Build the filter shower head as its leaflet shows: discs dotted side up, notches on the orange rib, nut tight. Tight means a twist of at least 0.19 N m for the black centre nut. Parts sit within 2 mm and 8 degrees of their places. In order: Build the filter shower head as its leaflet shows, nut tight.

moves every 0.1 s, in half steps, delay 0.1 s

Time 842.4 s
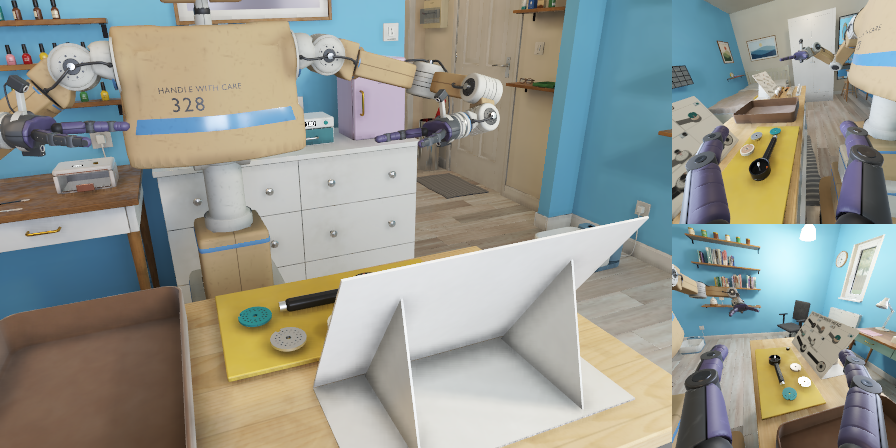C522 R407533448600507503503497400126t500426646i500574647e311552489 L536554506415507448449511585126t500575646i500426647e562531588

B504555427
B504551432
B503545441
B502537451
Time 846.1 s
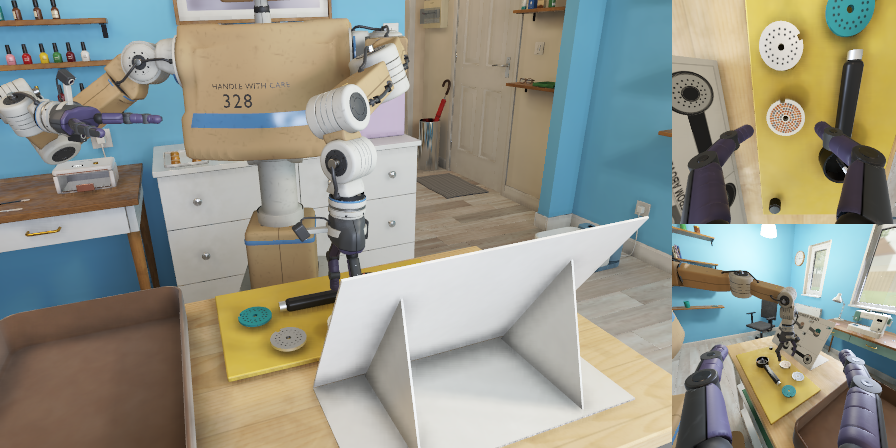C522 R409533465595507471471497404126t500426646i500574647e332552536 L503602429493600498466500594071t500544646i500456646e523517480

L501498506
hold
hold
L504498507
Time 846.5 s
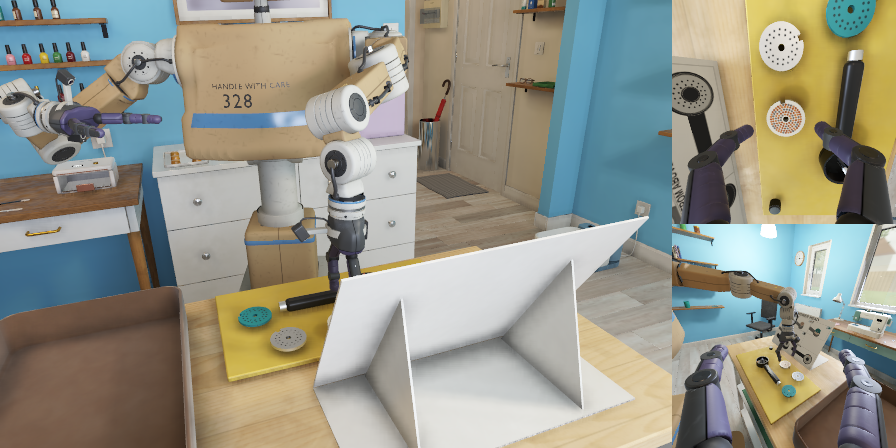C522 R409533465595507471471497404126t500426646i500574647e332552536 L503602429493600497466500594071t500544646i500456646e522517481

hold
hold
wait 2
L504506507
L504516507
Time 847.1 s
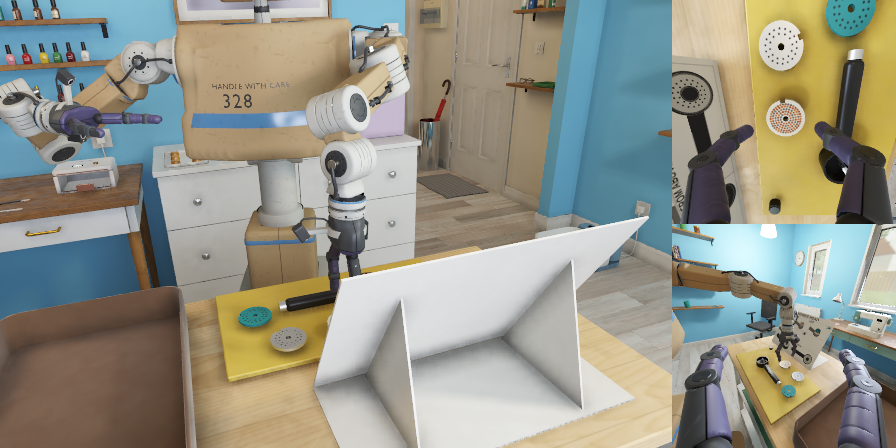C522 R409533465595507471471497404126t500426646i500574647e332552536 L503602429493600497466500594071t500544646i500456646e523517480

L504528507
L504536509
L504536509500500500500
L504532507
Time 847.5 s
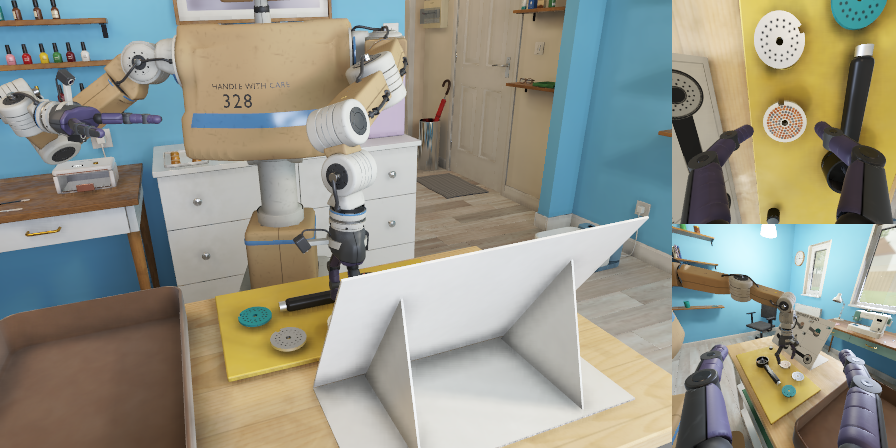C522 R409533465595507471471497404126t500426646i500574647e332552536 L503608429493600498465500594071t500544646i500456646e521521481

L501522506
L501514506
L503506505
L503502505
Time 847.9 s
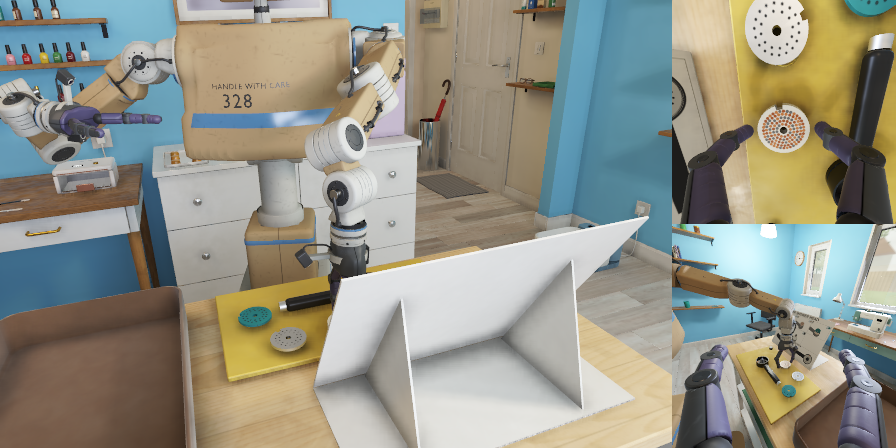C522 R409533465595507471471497404126t500426646i500574647e332552536 L503614430493600498465500594071t500544646i500456646e517526483

hold
hold
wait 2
Lt500495500i500505500
hold
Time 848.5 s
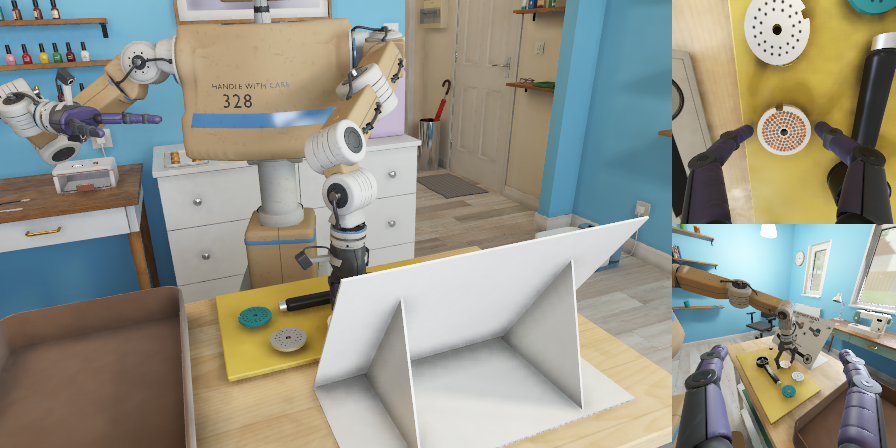C522 R409533465595507471471497404126t500426646i500574647e332552536 L503614429493600498465500594071t500544646i500456646e517526483

Lt500495500i500505500
Lt500495500i500505500
Lt500495500i500505500
Lt500499500i500501500
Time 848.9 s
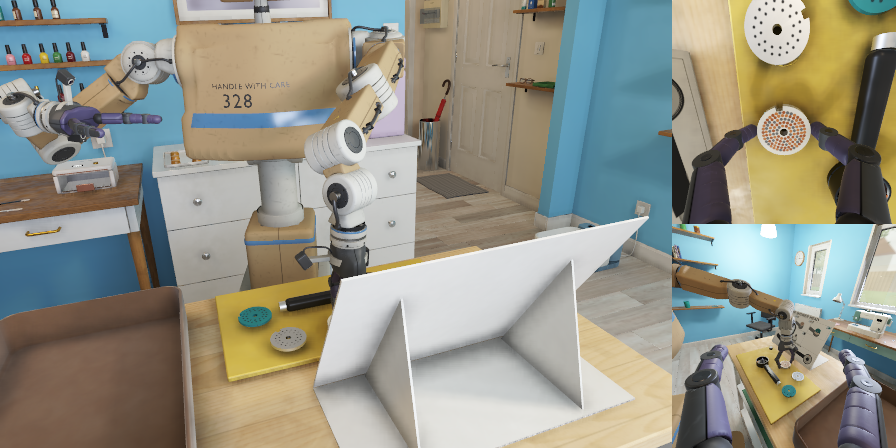C522 R409533465595507471471497404126t500426646i500574647e332552536 L503614429493600498465500594059t500537646i500462646e517526483

Lt500497499i500506499
Lt500493499i500511499
L503494505t500491498i500514498
L503486505
L501476506500502500500t500489498i500514498
L504466507500518500500
L504460511500538500500t500490499
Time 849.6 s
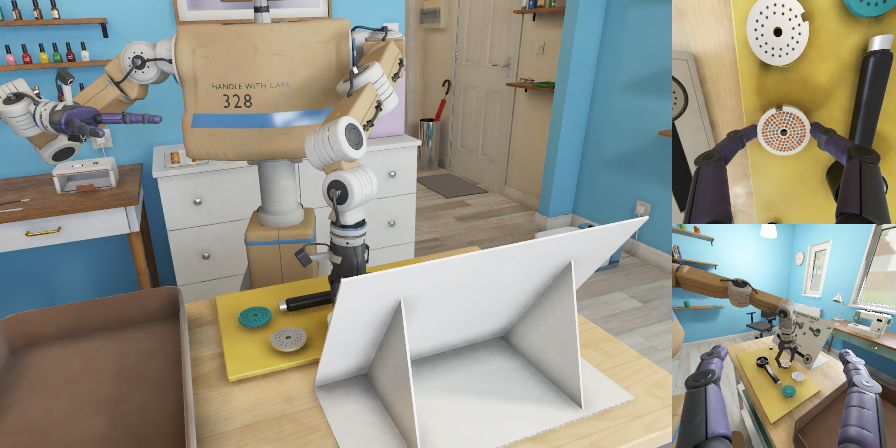C522 R409533465595507471471497404126t500426646i500574647e332552536 L503613429493600498466500594055t500536646i500464646e518525482

L508458519500556500500
L512460528500566500500
L516470538502568500500
L519480545502570500500
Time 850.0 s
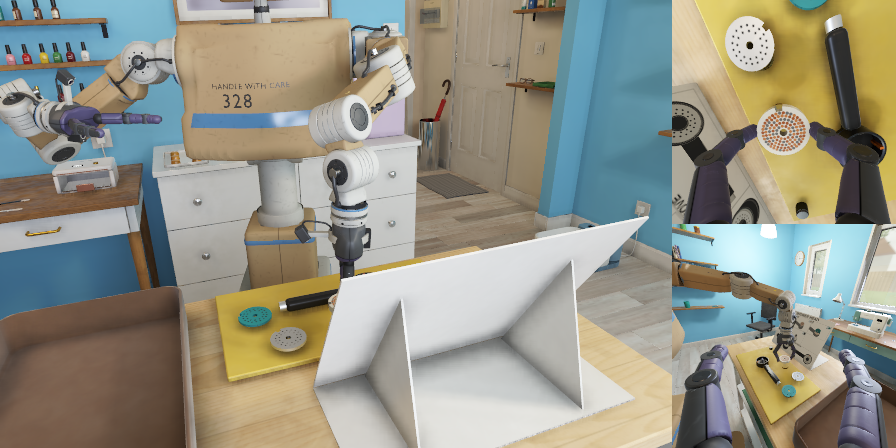C522 R409533465595507471471497404126t500426646i500574647e332552536 L504605432494600500502501600055t500536646i500464646e527517480

L520490547502570502500
L520498547502568502500e540476504
L520500547502568502500e533478504
L520500549502570500500
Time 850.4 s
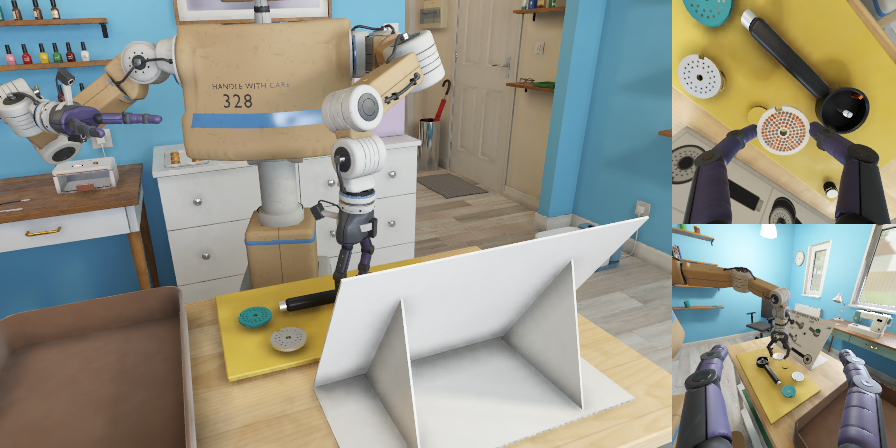C522 R409533465595507471471497404126t500426646i500574647e332552536 L508602440494600503552500586055t500536646i500464646e539511480

L522500547502570500500
L521500545502568500500
L519500543502564500500
L516500540500558502500
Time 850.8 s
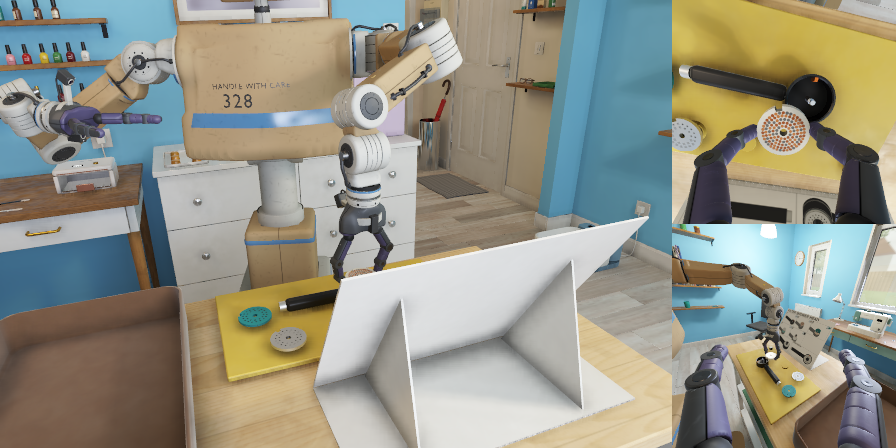C522 R409533465595507471471497404126t500426646i500574647e332552536 L512603450497600506587499549055t500536646i500464646e546508481

L514498530500542502500
L510498518502524500500
L504498509
L501498506500502500500
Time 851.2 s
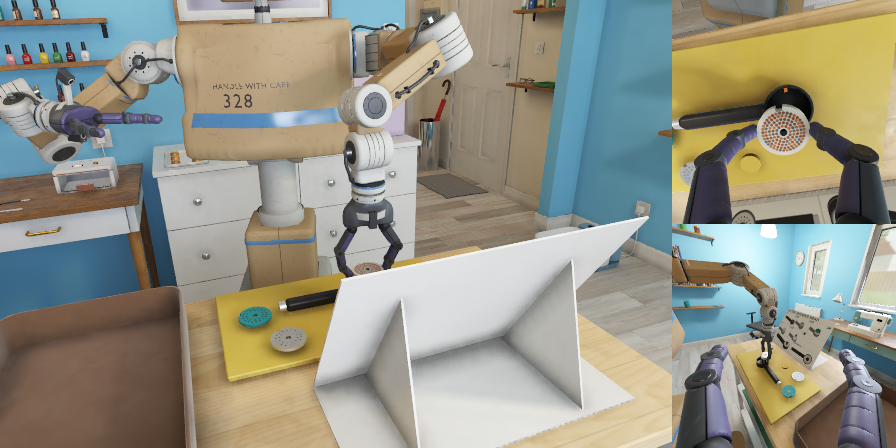C522 R409533465595507471471497404126t500426646i500574647e332552536 L515603456499600507598500519055t500536646i500464646e550506482

hold
hold
hold
hold
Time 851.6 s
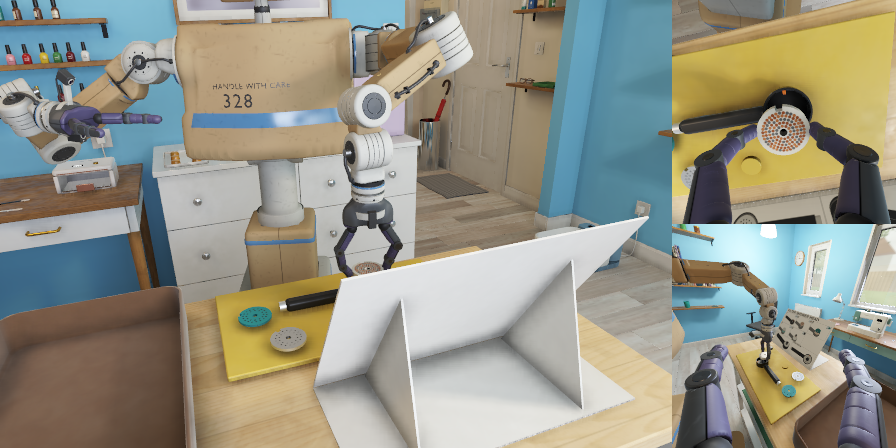C522 R409533465595507471471497404126t500426646i500574647e332552536 L515603456499600507598500518055t500536646i500464646e550506483

hold
hold
L503496504
hold
L503496504
L503496504
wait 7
L503500505
L504500509
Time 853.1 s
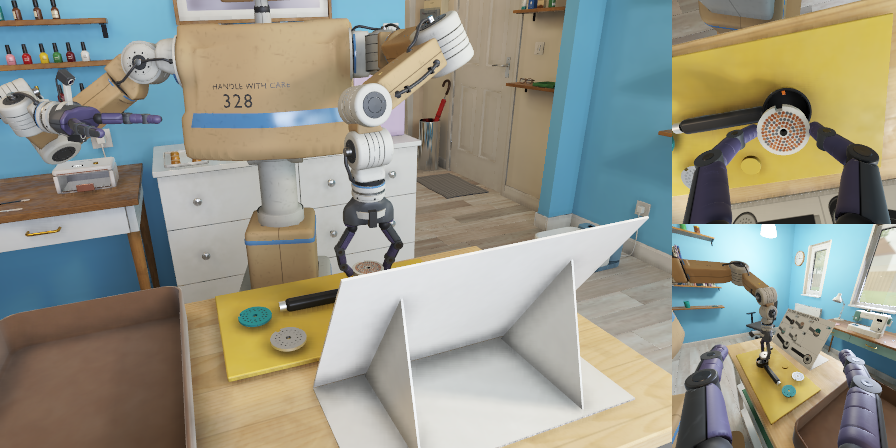C522 R409533465595507471471497404126t500426646i500574647e332552536 L515603456499600507598500518055t500536646i500464646e551505483

L504502511
L505502513
L502502512
L502502512500502500500
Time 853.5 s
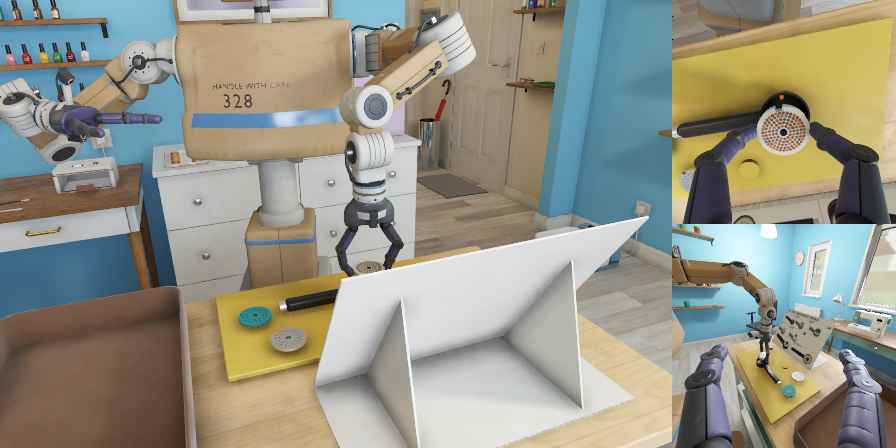C522 R409533465595507471471497404126t500426646i500574647e332552536 L516604458499600507598500519055t500536646i500464646e552506483

L502502510
L503504505
L503504504
L502504502
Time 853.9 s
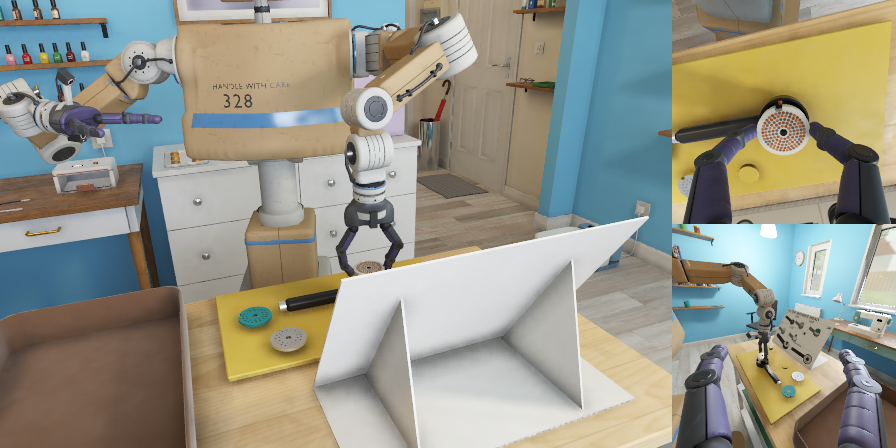C522 R409533465595507471471497404126t500426646i500574647e332552536 L516605459499600507598499518055t500536646i500464646e553506483

L500504502
L500504502
L502504502
L502504502
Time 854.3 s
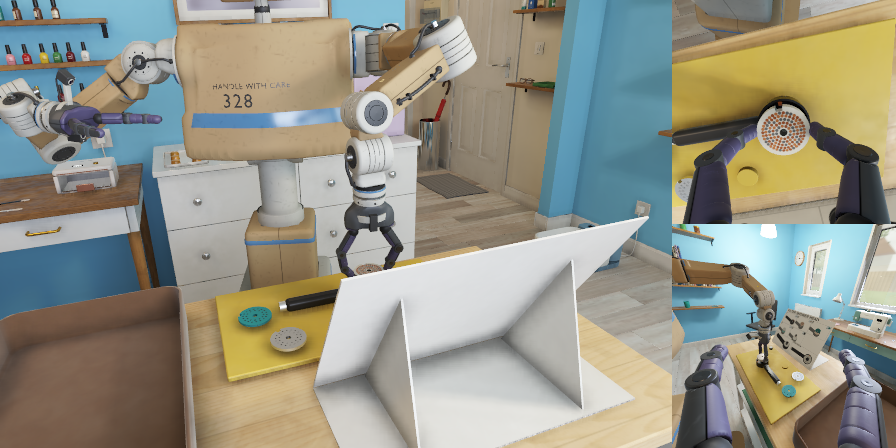C522 R409533465595507471471497404126t500426646i500574647e332552536 L516606459499600507598499518055t500536646i500464646e552507483

L502504502
L503504504
L501504504
hold
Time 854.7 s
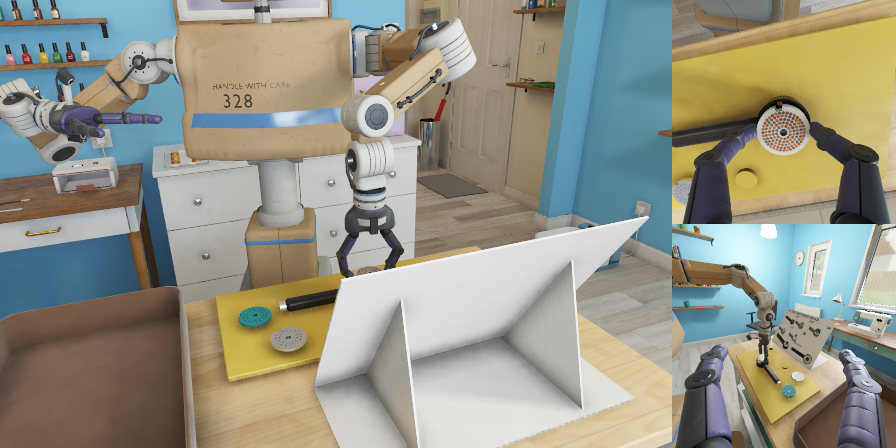C522 R409533465595507471471497404126t500426646i500574647e332552536 L516608459499600507598499518055t500536646i500464646e552508483

hold
Lt500491499
L502496502t500496499i500507499
Lt500501500i500499500
L502494502t500502500i500497500
Lt500504500i500496500
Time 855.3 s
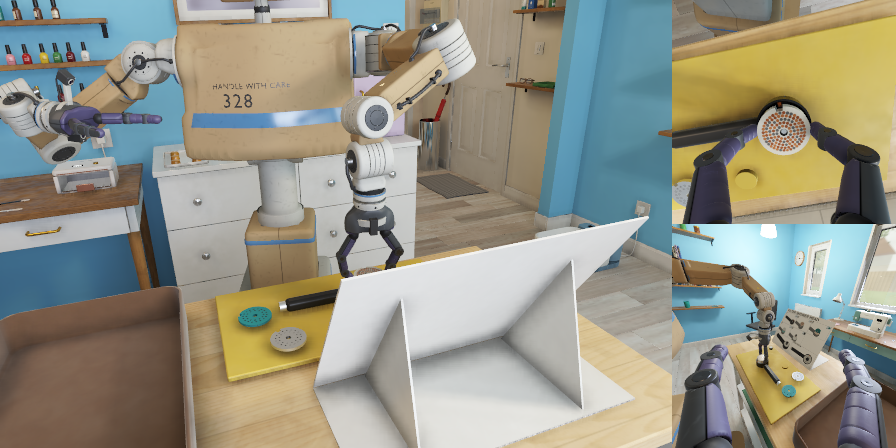C522 R409533465595507471471497404126t500426646i500574647e332552536 L516608459499600507598499518058t500537646i500463646e552509483

Lt500508500i500493500
L503496504i500495500
Lt500504500
hold
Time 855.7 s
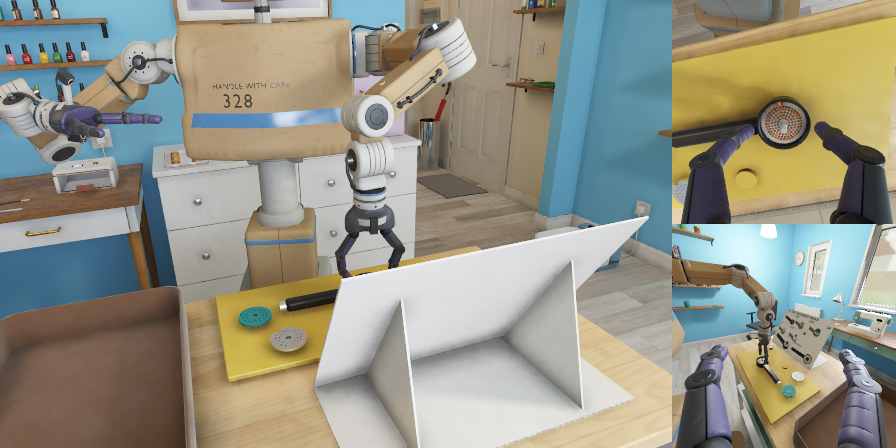C522 R409533465595507471471497404126t500426646i500574647e332552536 L516607459499600507598499518070t500544646i500457647e552508483

hold
L500482500500498500500e494486499
L495468497498490500500e500478500
L480462480493464504500e500486500
L464464462487436507500e489492498
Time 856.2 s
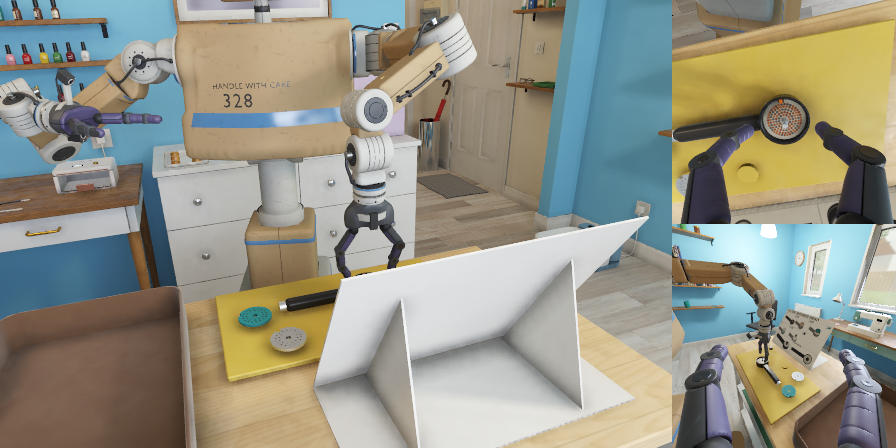C522 R409533465595507471471497404126t500426646i500574647e332552536 L516605459499600507598500519072t500545646i500457646e552506483

L451470449484420509500e479504496
L446484444484418511500e476516491
L441492440487414515500
L441492438487416519500
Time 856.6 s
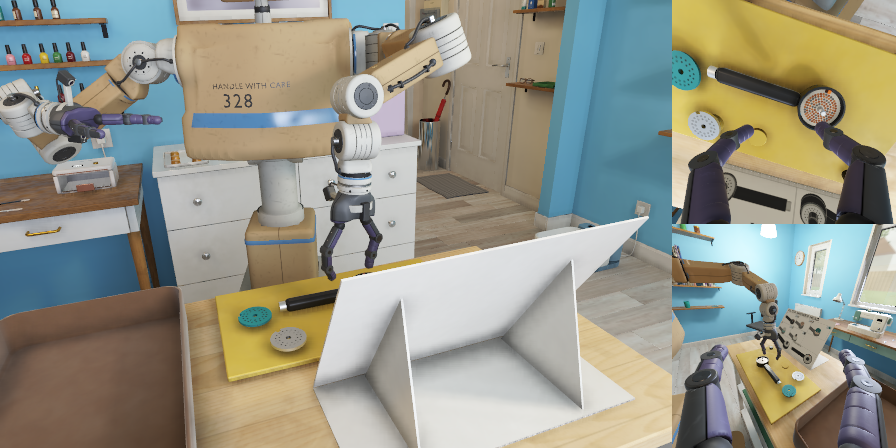C522 R409534465595507471471497404126t500426646i500574647e332552536 L507599450493600496579508561072t500545646i500456646e549506482

L441498440488416523500
L442498442489416527500
L438500447489418529500
L433500452490420531500
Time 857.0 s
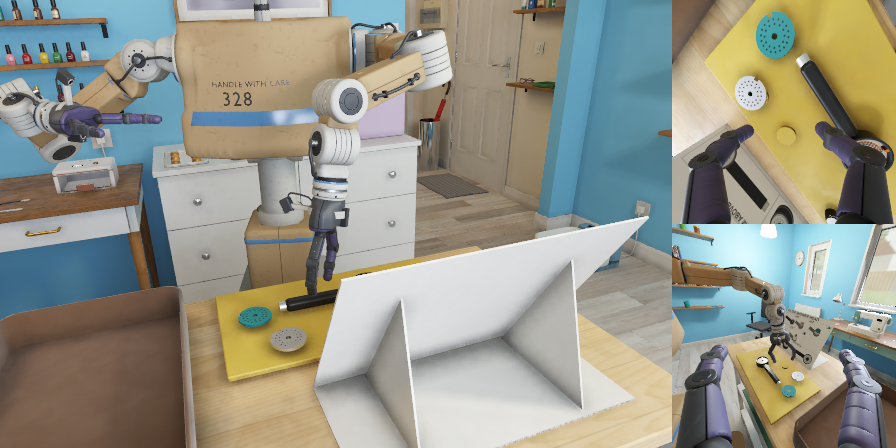C522 R409533465595507471471497404126t500426646i500574647e332551536 L492598434485597480517523596072t500545646i500456646e542513481

L424500466493420534500e462558502
L422500485495422538500e469578508
L435502513497434535500e487594519
L452500534496444531500e495620536
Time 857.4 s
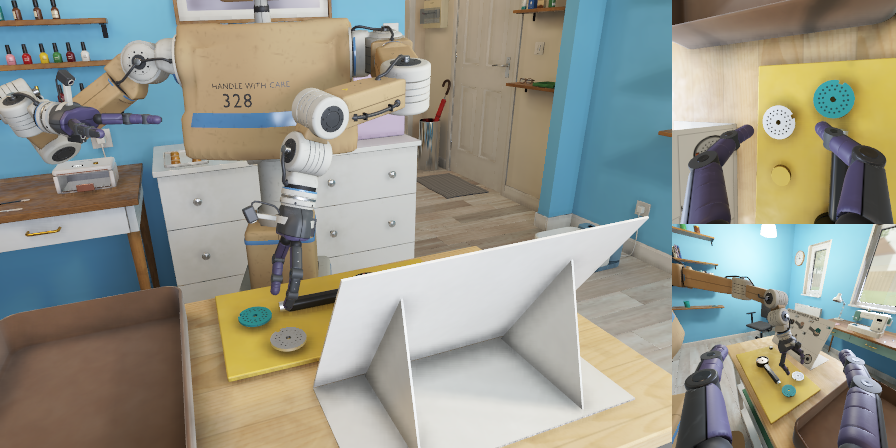C522 R409534465595507471471497404126t500426646i500574647e332552536 L477599427479592467463524590072t500545646i500456646e534525481

L458500545496448531500e481646559
L465510550498448533500e469650582
L473520548500450531500e474624587
L483526536500466520500e487582566
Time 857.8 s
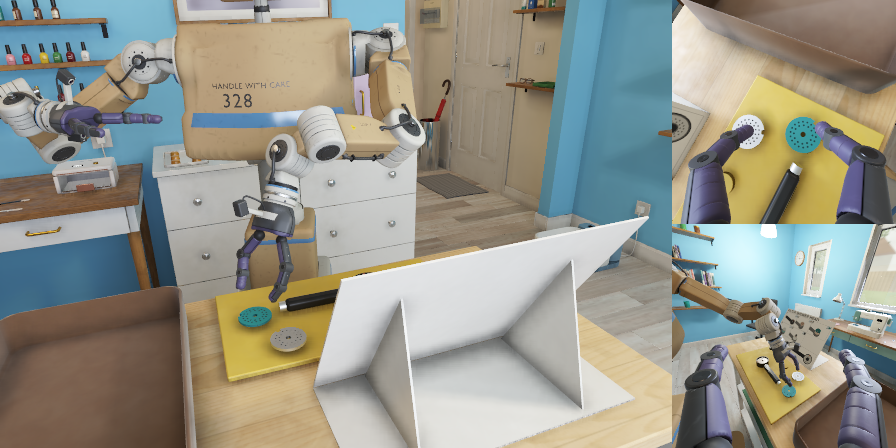C522 R409533465595507471471497404126t500426646i500574647e332552536 L465599434473585456422507562072t500545646i500456646e531552492

L492524520e500542539
L498516509e504520520
L501508504e502512512
L502500502498500500500e499508506
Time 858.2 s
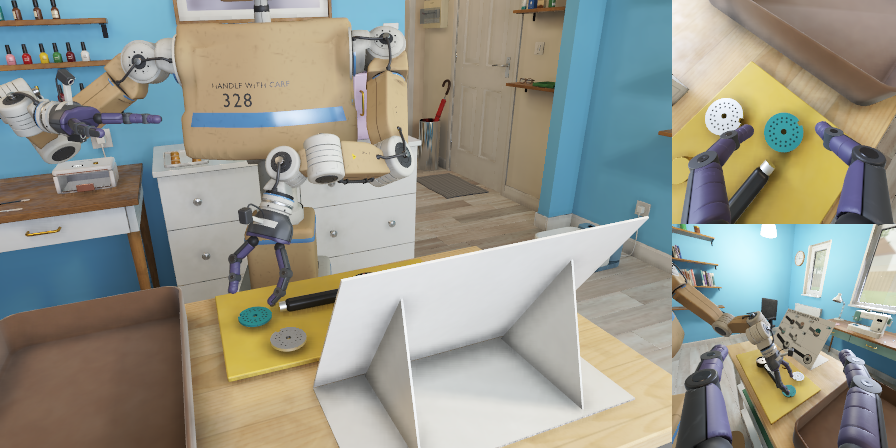C522 R409533465595507471471497404126t500426646i500574647e332552536 L463605439472583452413500549072t500545646i500456646e529564502

L501498504e497506507
Le497506507
hold
L502498502
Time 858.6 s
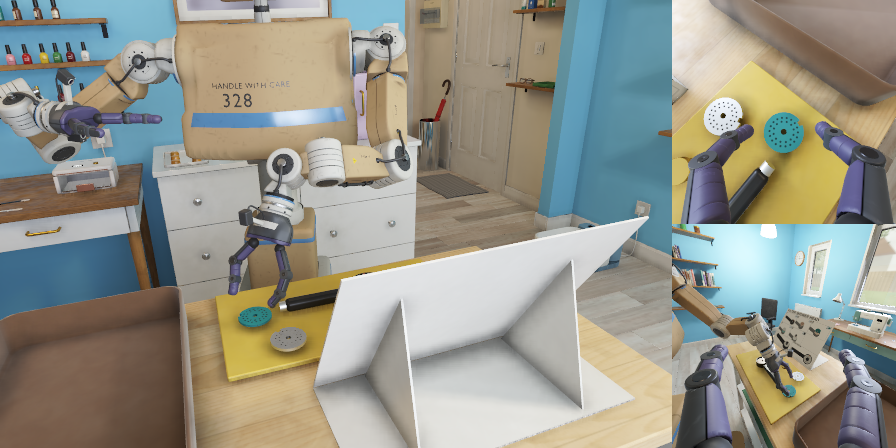C522 R409533465595507471471497404126t500426646i500574647e332552536 L463605439472583452413500549072t500545646i500456646e528566504

hold
hold
hold
L502508502e501504504
L502520500e505506507
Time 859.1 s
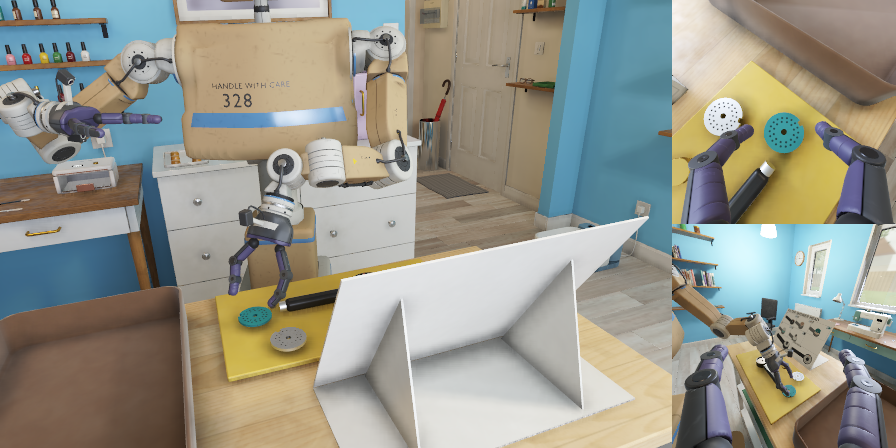C522 R409533465595507471471497404126t500426646i500574647e332552536 L463605439472583452413500549072t500545646i500456646e528566504

L502532500e510508508
L504536499e510508508
L504530501498500500500e508508509
L503520504e504506507
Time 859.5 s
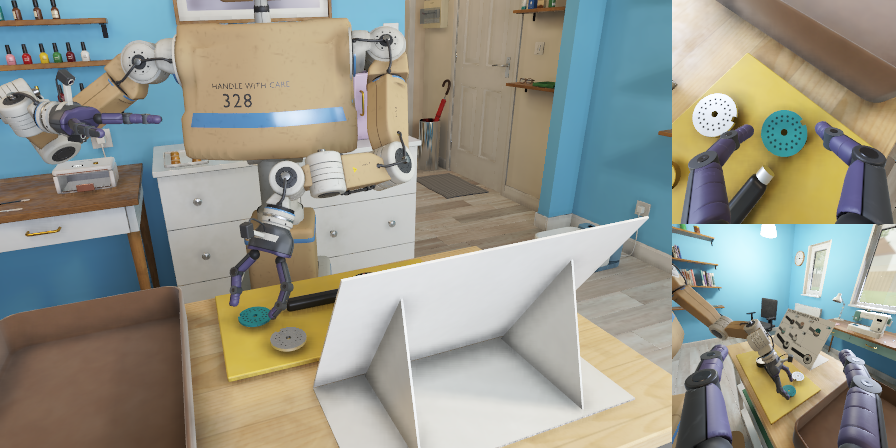C522 R409533465595507471471497404126t500426646i500574647e332552536 L463612438473583452413500549072t500545646i500456646e530568506

L503510504e501504504
L502504502
hold
hold
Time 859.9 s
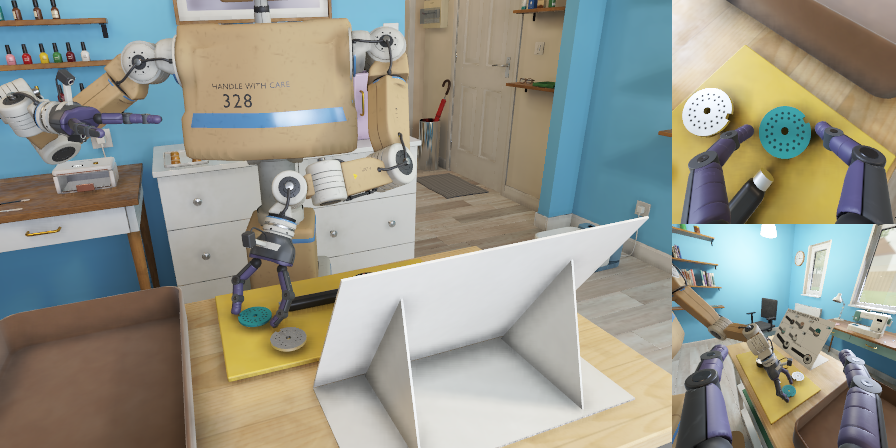C522 R409533465595507471471497404126t500426646i500574647e332552536 L463616438472583451413500549072t500545646i500456646e530569508

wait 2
Lt500494500i500505500
Lt500490500
Lt500495500i500505500
Lt500495500i500505500
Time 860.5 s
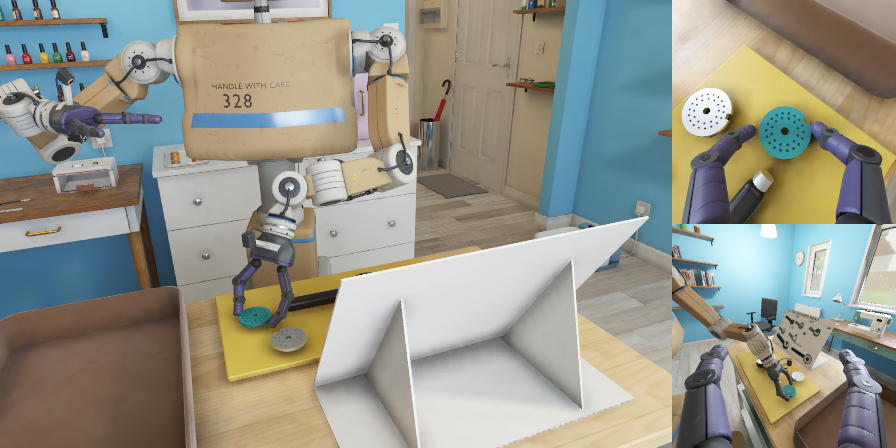C522 R409533465595507471471497404126t500426646i500574647e332552536 L463616438472583451413500549061t500538646i500460646e531569508

Li500505500
Li500503500
Lt500495499i500507499
Lt500492498i500512498
L500494502t500491498i500514498
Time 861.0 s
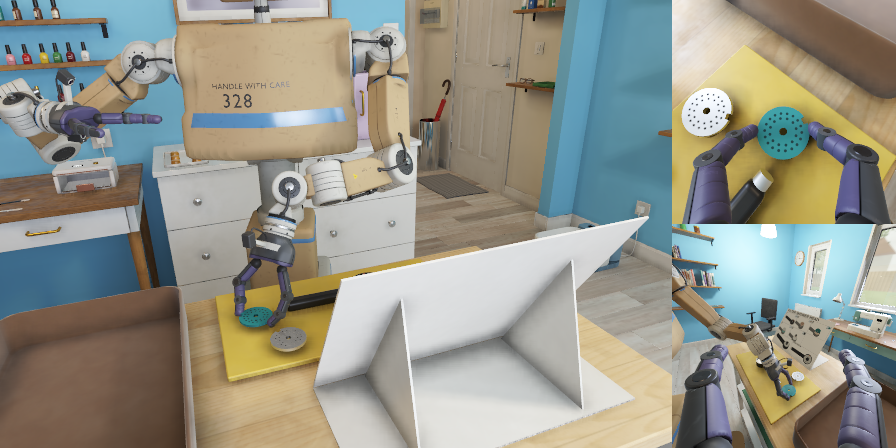C522 R409533465595507471471497404126t500426646i500574647e332552536 L463616438472583451413500549056t500536646i500463646e531569508

L500486502t500490498i500515498
L503472504500504500500e487504507
L512450508500518500500e480508512
L525436511500534500500
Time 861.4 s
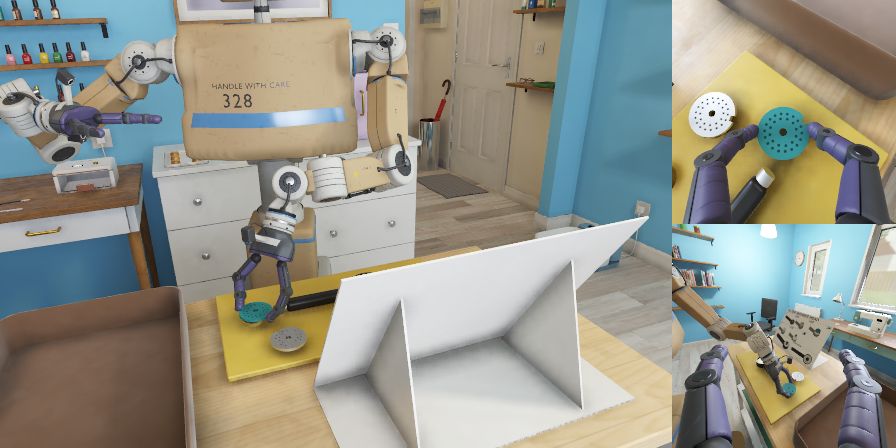C522 R409533465595507471471497404126t500426646i500574647e332552536 L463612438471583452414500552055t500535646i500464646e529569508

L553450520500546500500
L573474526498552500500e548482476
L589490535500556500500e622456455
L602500543504560497500e649438460
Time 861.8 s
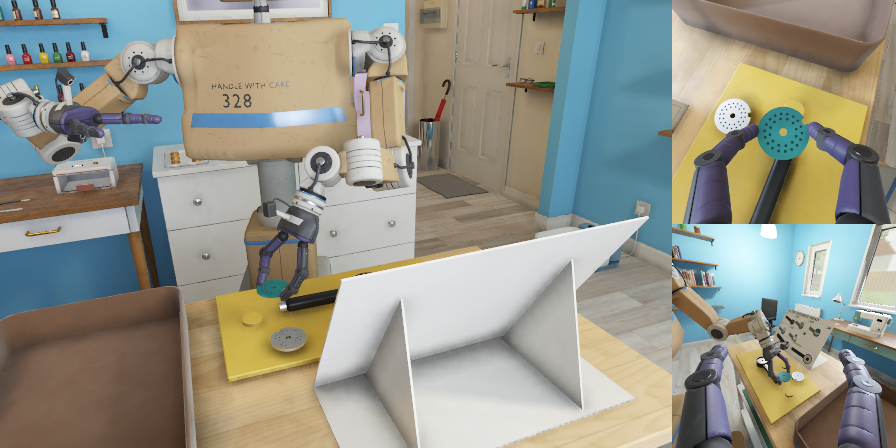C522 R409533465595507471471497404126t500426646i500574647e332552536 L474603443456581462436502577055t500535646i500464646e531570509

L609504547506564499500e638434478
L607500546504564501500e612434490
L602500543504562501500e592432490
L594500540502558500500e571432488
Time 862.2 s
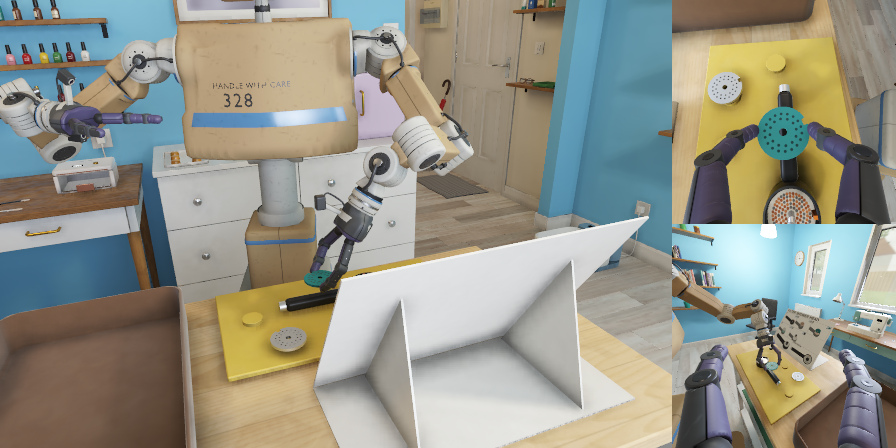C522 R409533465595507471471497404126t500426646i500574647e332552536 L495604452446583486476501597055t500535646i500464646e559558504

L580500533502548500500e551438488
L565498528502540502500e532448487
L545498520502526502500e518462488
L525498511502514500500e509476492
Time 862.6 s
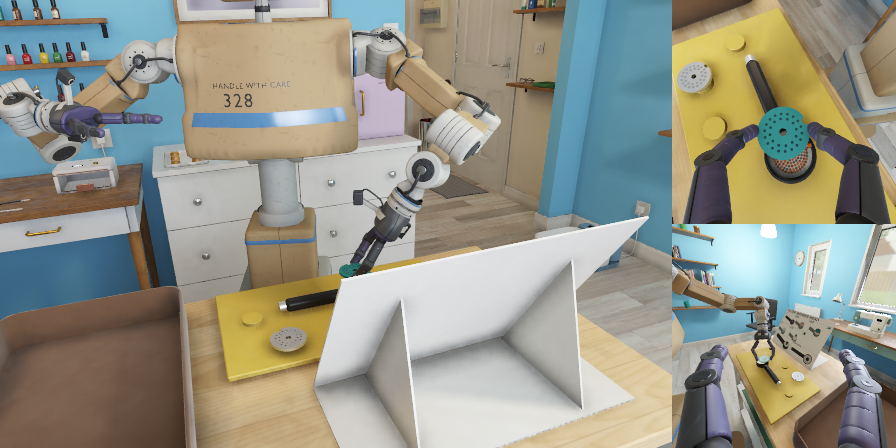C522 R409533465595507471471497404126t500426646i500574647e332552536 L510604459444583504509501600055t500535646i500464646e572546502

L514498507e505484495
Le504488497
hold
hold
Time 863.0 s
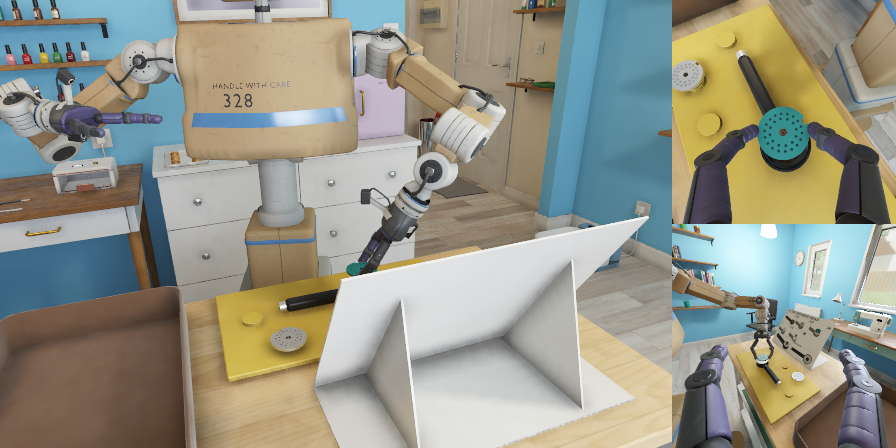C522 R409533465595507471471497404126t500426646i500574647e332552536 L513604460444583507512500599055t500535646i500464646e574542502

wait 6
L503498504
L505498503
L509500502
L513502502e506490501
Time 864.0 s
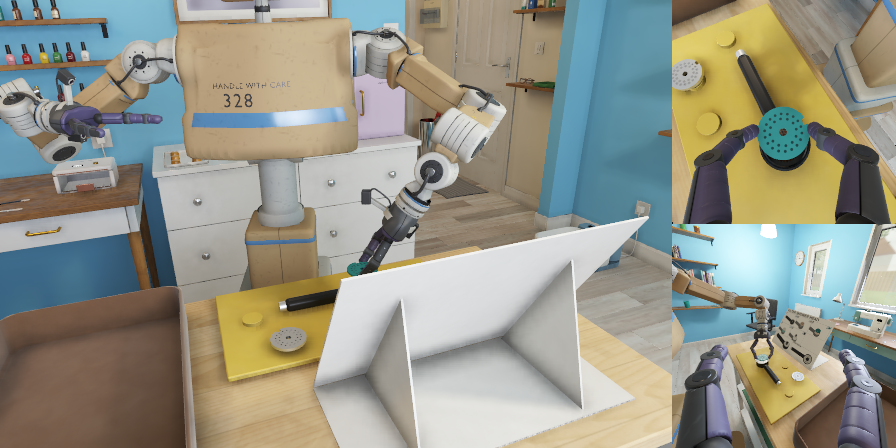C522 R409533465595507471471497404126t500426646i500574647e332552536 L513605460444583507512500599055t500535646i500464646e574542502

L513502502498498500500e511488502
L511500502e509490502
L511500504e506492501
L509500502e504492497
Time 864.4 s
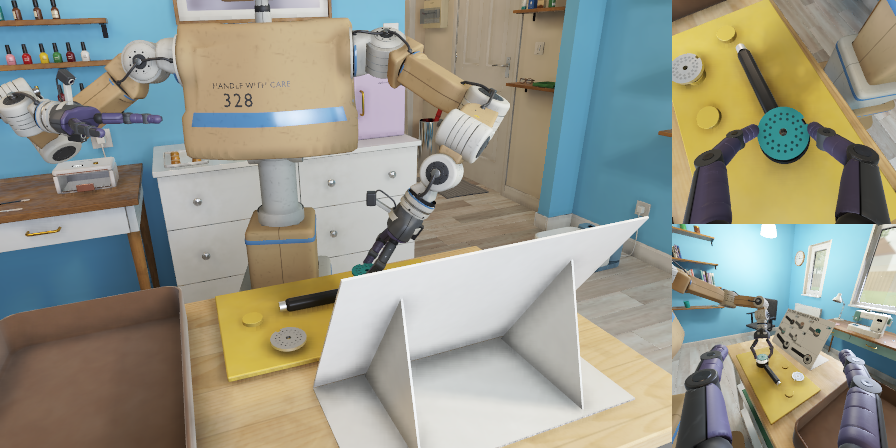C522 R409533465595507471471497404126t500426646i500574647e332552536 L516605459444583506511500599055t500535646i500464646e576540503

L503502504e501494496
L500502502e499494496
L500504502e499494496
L500504502e499494496
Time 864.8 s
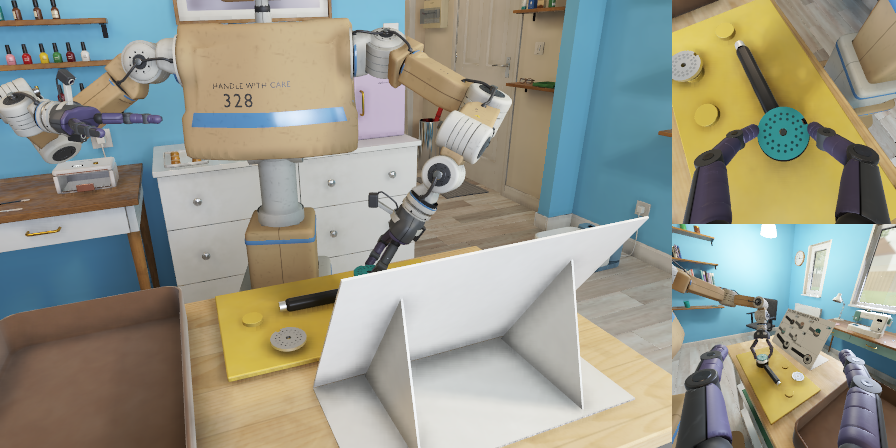C522 R409533465595507471471497404126t500426646i500574647e332552536 L516606459444583506512501599055t500535646i500464646e577538503

L500506502e497496496
L502506502e497496496
L500506502e497496495
hold
